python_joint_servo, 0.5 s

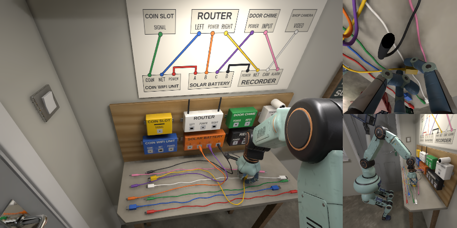R joints 20 28 102 4 37 43, 448 -183 777, 2 -4 -100, 41 -91 5, 29, tips 0 28 100, 17 9 147, -17 9 147. Torso joints 159. Base. Head -8 34. Camera 69 198 1428, 82 -11 -56, -13 -99 0
arm.servo_j([0.356, 0.495, 1.785, 0.063, 0.644, 0.746])
arm.gripper.move(0.029)
arm.move_thumb(0.000, 0.028, 0.100)
arm.move_index(0.017, 0.009, 0.147)
arm.move_middle(-0.017, 0.009, 0.147)
torso.move(0.159)
base.move(0.000, 0.000, 0.000)
head.move(-0.132, 0.595)

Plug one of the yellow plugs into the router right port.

arm.servo_j([0.371, 0.423, 1.747, 0.050, 0.750, 0.711])
arm.move_thumb(0.000, 0.028, 0.102)
arm.move_index(0.016, 0.010, 0.147)
head.move(-0.131, 0.597)
